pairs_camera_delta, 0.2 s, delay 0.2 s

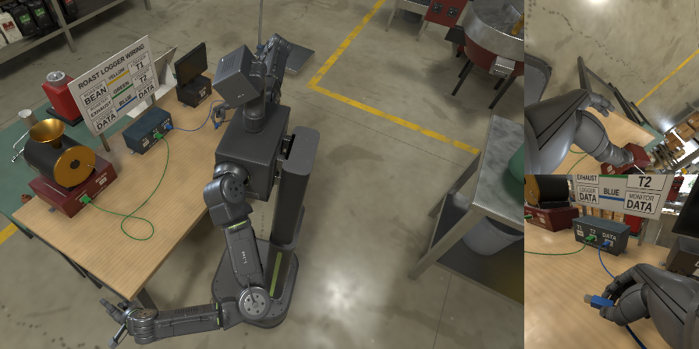R -220 -251 1666, -19 93 31, -93 -27 24, 9, tips 12 27 105, 21 48 106, 6 49 105, -8 35 47, -18 34 43. L -470 398 1026, -85 -44 29, 5 -62 -78, 64, tips 13 -1 104, 20 -77 105, 5 -78 105, -8 -34 55, -18 -33 50. Base. Camera 2096, 5 -62 -79

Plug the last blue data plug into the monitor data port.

R: position x=+1 y=-26 z=-4 rotation rx=-15.8 ry=+11.6 rz=+5.7 grip=-9 thumb thumb_x=+2 thumb_y=+14 thumb_z=-4 index index_x=-2 index_y=-8 index_z=-3 middle middle_x=-1 middle_y=-7 middle_z=-3 ring ring_x=+0 ring_y=+1 ring_z=-1 little little_x=+0 little_y=+1 little_z=+0 | L: position x=+0 y=+0 z=+0 grip=+1 thumb thumb_x=+0 thumb_y=+0 thumb_z=+0 index index_x=+0 index_y=+0 index_z=+0 middle middle_x=+0 middle_y=+0 middle_z=+0 ring ring_x=+0 ring_y=+0 ring_z=-1 little little_x=+0 little_y=+0 little_z=-1
